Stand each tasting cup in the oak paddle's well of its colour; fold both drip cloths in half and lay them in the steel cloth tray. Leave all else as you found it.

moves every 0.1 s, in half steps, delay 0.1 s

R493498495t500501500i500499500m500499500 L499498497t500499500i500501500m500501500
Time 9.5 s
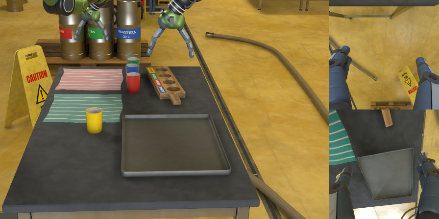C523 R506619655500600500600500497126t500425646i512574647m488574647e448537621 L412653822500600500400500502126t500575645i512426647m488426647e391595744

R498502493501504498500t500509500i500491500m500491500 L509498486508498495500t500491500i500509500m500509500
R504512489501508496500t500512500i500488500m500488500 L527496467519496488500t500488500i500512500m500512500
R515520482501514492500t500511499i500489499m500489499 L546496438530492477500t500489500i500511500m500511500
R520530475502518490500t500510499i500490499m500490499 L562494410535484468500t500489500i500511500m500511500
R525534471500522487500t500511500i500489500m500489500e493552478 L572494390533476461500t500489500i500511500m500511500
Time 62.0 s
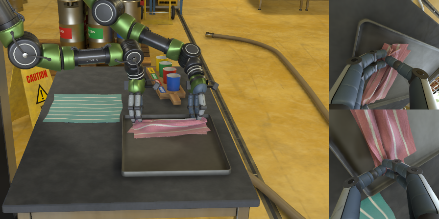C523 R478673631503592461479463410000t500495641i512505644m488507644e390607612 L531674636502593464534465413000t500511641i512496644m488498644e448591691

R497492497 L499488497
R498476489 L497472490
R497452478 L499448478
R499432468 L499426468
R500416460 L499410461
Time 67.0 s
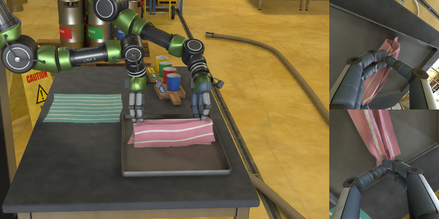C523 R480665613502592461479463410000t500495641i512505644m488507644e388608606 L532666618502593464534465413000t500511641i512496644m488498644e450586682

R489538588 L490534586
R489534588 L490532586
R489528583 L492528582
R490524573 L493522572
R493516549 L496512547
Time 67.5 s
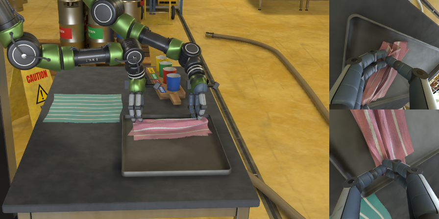C523 R478672631503592461479462410000t500495641i512505644m488507644e390607612 L531673635502593464534465413000t500511641i512496644m488498644e447592691

L496504524
R495502507
hold
Lt500487494
hold
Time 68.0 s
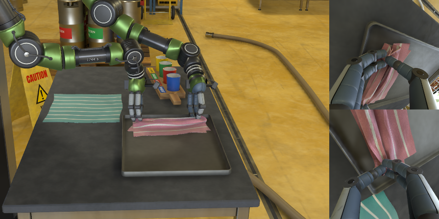C523 R478673634503592461479463410000t500495641i512505644m488507644e390607613 L530674638502593464534465413000t500511642i512496644m488498644e446592693

Rt500509496i500491496m500493497 Lt500490496i500508496m500507497
R496498499t500494501i500506500m500506500 L498496499t500503501i500493500m500491501
R496496499t500477504i500522502m500521502 Lt500519503i500476502m500476503
Rt500473504i500528502m500522502 L498494499t500524504i500471502m500471503
R500492500t500477503i500523502m500520502 L498492499t500520503i500475502m500475502
R500492500t500487501 L495494502i500476502
R499480502t500489501 L494484504i500477501m500492500
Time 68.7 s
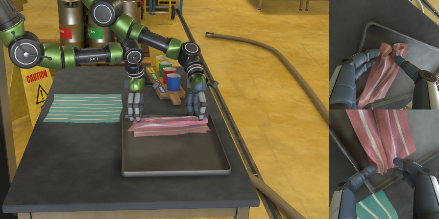C523 R478673634503592462479463410043t500471645i512531647m488530647e390607613 L531672638503593464534465413041t500533646i512479645m488471647e446592692

R499458502t500491501 L494462506t500501500i500478501m500494500
R500428506 L495432507i500481501m500498500
R498400510t500499500 L496402511i500486500m500501500
R496384516t500503500 L495382515i500501500m500501500
R494378521 L493376521i500509500
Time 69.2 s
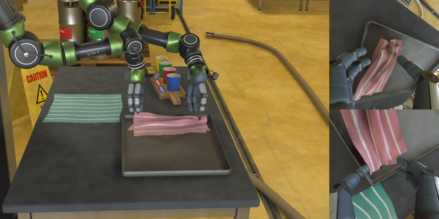C523 R478660635503592462479463409055t500462646i512534647m488533647e390607613 L531660640503593464534465413058t500535646i512455646m488465647e440597695

R496386524 L494384523i500510501
R496402524 L494400521i500507500
R498430518 L496430516
R497460509 L497460509
hold
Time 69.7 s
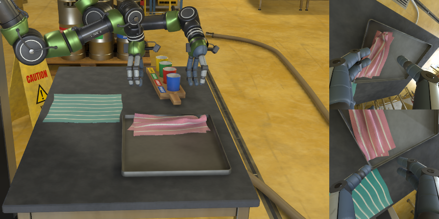C523 R477639640503592462479463410052t500464646i512534647m488534647e394605616 L530640644503593464534465413053t500535646i512465646m488466647e438599697

hold
hold
hold
R466504511504496501500t500495500i500506500m500506500 L467504509503504499500t500506500i500494500m500494500
R434510523508494501500 L433510520509508499500
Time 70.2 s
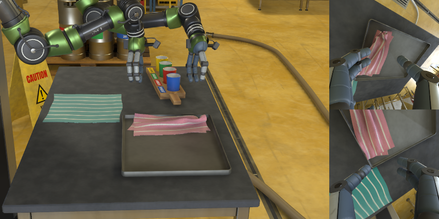C523 R476639640503592462479463409054t500463646i512535647m488535647e393605616 L529639644502593464534465412055t500536646i512465646m488465647e437599697

R400516534514492503500m500505500 L399516532513510498500
R384518539516490504500 L381516535516512497500i500498500m500498500
R374520542518490504500 L372520537518514498500
R372522541518490504500 L371522538518516498500
R374522544518490504500 L373522539519516500500
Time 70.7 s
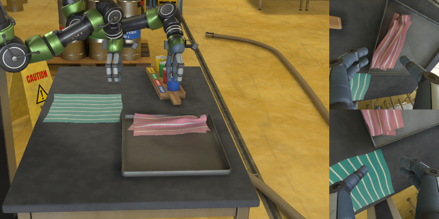C523 R453643649503596472487473405063t500460646i512539647m488539647e375611611 L505643652501597474525475407064t500541646i512460646m488460647e417609701

R375522544518490504500 L375522540517516500500
R374520544518490504500 L373522539519514500500
R374520544518490504500 L371522538517514500500
R372520543518490504500 L371520538519516500500
R374522544518490504500 L371520540517516500500
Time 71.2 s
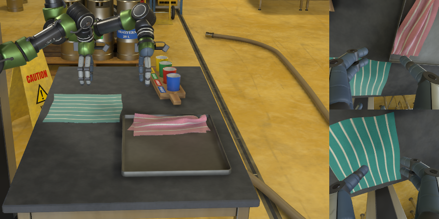C523 R427647659502599485494485401063t500459646i512539647m488539647e357614602 L479648661500599487514487402064t500541646i512460646m488460647e394614705

R374522544518490504500 L373520539518516498500
R378522543518490504500 L377522540517514500500
R391518537516490504500 L390518534515512499500
R410516531514492503500 L411516529513510500500
R444510520 L443510517
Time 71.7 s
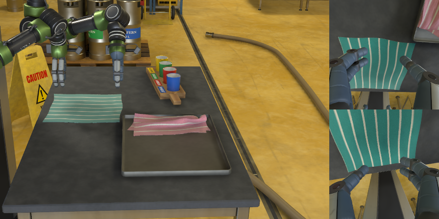C523 R402652668501600496502496400063t500459646i512539647m488539647e345613590 L454652669501600499504499400064t500541646i512460646m488460647e372613711

R471506509 L471504509504504501500
L490502503502502501500
hold
L500500500
hold
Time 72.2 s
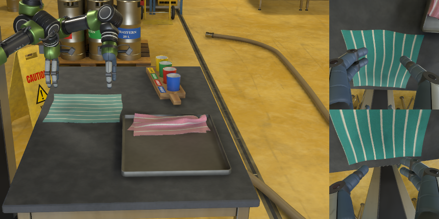C523 R399652669500600498503498400063t500459646i512539647m488539647e344613588 L451653670500600501502501400064t500541646i512460646m488460647e369612713

hold
hold
R499500502
hold
hold
hold
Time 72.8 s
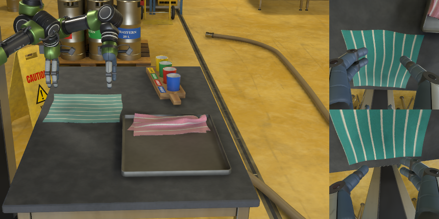C523 R399653669500600498503498400063t500459646i512539647m488539647e344613588 L451653670500600501502501400064t500541646i512460646m488460647e369612713

R503526499500498500500 L506526502500498500500
R508556496 L511554504500496500500
R508584495500496500500 L515582505
R508596496 L514594503500496500500
R505592498 L510592502
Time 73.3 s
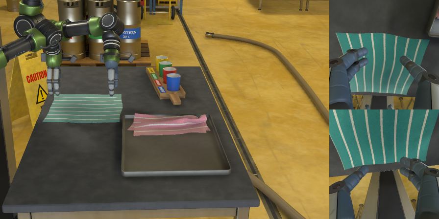C523 R400664669500600498504498400063t500459646i512539647m488539647e344612588 L453664671500600501504501400064t500541646i512460646m488460647e370612712

R501580498 L504578501
R499558497 L500558500
R498540499 L497540501
R498522499 L498522499
hold
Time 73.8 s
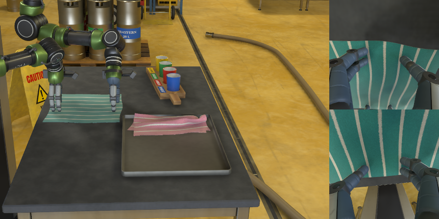C523 R401676669500600499505499400062t500460645i512539647m488540647e344612588 L454676671500600501505501400064t500541646i512460646m488460647e370612712

R498508499500500500500t500498500
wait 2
Rt500497500
R498506499t500505500i500495500m500495500 L499504502500500500500t500495500i500505500m500505500
hold
L500506500502500501500
R499504497t500500501i500495500 Lt500495500i500505500m500505500
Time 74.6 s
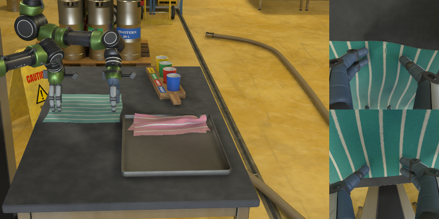C523 R401676669500600499505499400061t500461645i512539647m488540646e344612588 L454676671500600501505501400061t500539646i512461646m488461647e370612712

Lm500505500
Ri500495500m500495500 Lt500495500i500505500m500505500
Ri500495500m500495500 Li500505500m500505500
R500506500i500495500m500495500 Lt500495500m500505500
Ri500495500m500495500 Li500505500m500505500
Ri500494500m500495500 Li500500501m500505500
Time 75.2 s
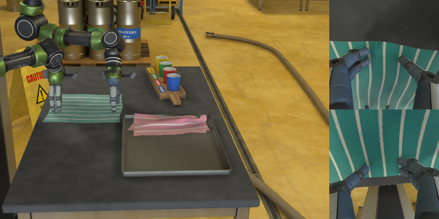C523 R401676668500600499505499400057t500460646i512533647m488536647e343612588 L454676671500600501505501400057t500538646i512464647m488465647e371613712

Rm500495500 Lt500499500m500505500
Rm500495500 Lm500505500
Ri500499500m500495500 L497506503m500505500
Rm500495500 Lm500505500
Rm500495500 Lm500506500
Rm500495500 Li500499500
L497506501
Rm500494500 Lt500495499i500504499m500504499
Rt500509498i500493498m500493498 Lt500486497i500511498m500511497
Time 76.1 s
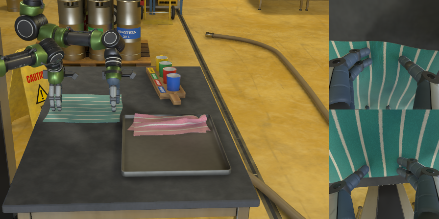C523 R401676668500600499505499400056t500460646i512534647m488533647e344612588 L454676671500600502505502400055t500538646i512465647m488468647e371612712

Rt500518496i500486497m500486497 Lt500478494i500517496m500518495
Rt500525493i500481495m500480495 Lt500478494i500518496m500520495
Rt500522494i500483496m500480495 Lt500483495i500517496m500517496
Rt500515496i500486497m500481496 Lt500488498i500513498m500513498
R496498499t500510498i500489498m500487497 Lt500492499i500510499m500510499
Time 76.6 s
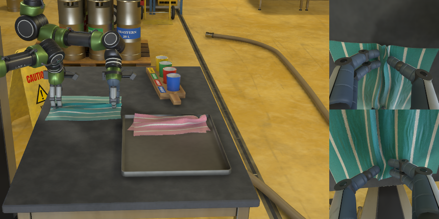C523 R401677669500600499505499400008t500487639i512512642m488512642e344613588 L454677671500600502505502400005t500510639i512487642m488491642e371613712

R496498499t500508499i500491499m500490499 Lt500493499i500508499m500509499
Rt500507499i500492499m500492499 Lt500492498i500508499m500509498
Rt500507499i500493499m500492499 Lt500491497i500508498m500510497
Rt500508497i500493498m500491497 Lt500490497i500508498m500511496
Rt500509497i500492498m500490497 Lt500490496i500508497m500512496
Rt500510496i500491497m500490496 Lt500489496i500509497
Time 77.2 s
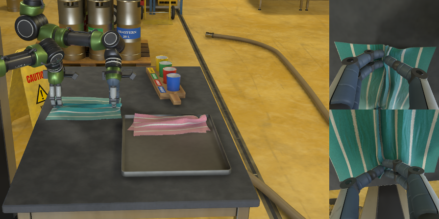C523 R401676669500600499505499400000t500491641i512504643m488505644e344612588 L454677671500600502505502400000t500508641i512492644m488493644e371612712

R498502499m500489496 Lt500489495m500513495
Rt500511496 Lt500488495i500510497
Li500510496m500514495
Ri500491496m500489495
Rt500512495 Lt500487494i500510495m500514494
Ri500491496m500488495 Li500511495
Lm500514494
hold
Rt500512494
Ri500491496
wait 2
R498484499 L500482500
R498462499 L500460500
R498434499 L503432499
